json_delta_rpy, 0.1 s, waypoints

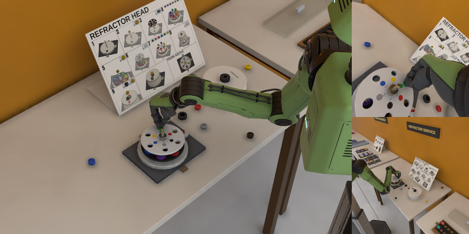R 487 -340 88, 1 0 -100, 78 -63 1, 0, tips 14 43 123, 24 49 125, 6 49 124, -10 41 59. Base. Camera 381 850 1286, 4 -71 -70, -100 -6 1

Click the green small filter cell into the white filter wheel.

{"arm": {"position": {"x": 32.5, "y": 14.3, "z": 5.3}, "rotation": {"roll": 0.0, "pitch": 0.7, "yaw": -0.3}, "grip": 0.26, "thumb": {"thumb_x": 0.6, "thumb_y": -18.8, "thumb_z": 1.2}, "index": {"index_x": 0.8, "index_y": 18.1, "index_z": 0.9}, "middle": {"middle_x": 0.7, "middle_y": 17.0, "middle_z": 0.7}, "ring": {"ring_x": 0.0, "ring_y": -0.6, "ring_z": 6.9}}, "base": {"forward": -0.4, "left": 0.0, "turn_left": 0.0}}
